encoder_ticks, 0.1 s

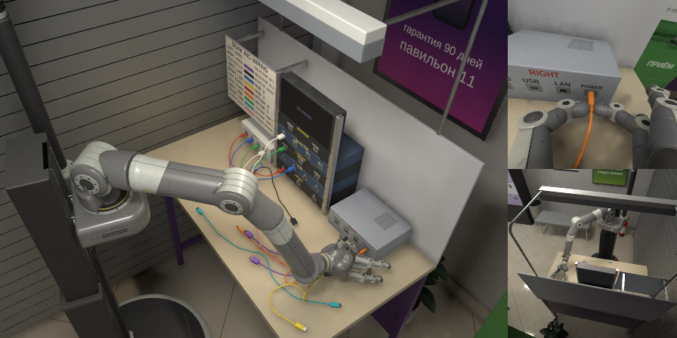R joints 34 84 8 72 -41 -52 114, 820 -235 36, 90 17 -41, 22 -97 9, 4, tips 0 -16 158, 30 100 175, 0 11 159, -30 97 176. Torso joints 954. Camera 146 -994 1338, 25 68 -69, 94 -35 0
2437,3005,2137,2871,1582,1458,3341,4,0,-16,158,30,100,175,0,11,159,-30,97,176,954

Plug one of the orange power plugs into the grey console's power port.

2438,3003,2138,2875,1582,1455,3338,14,0,-21,157,30,120,161,0,18,159,-30,119,162,954
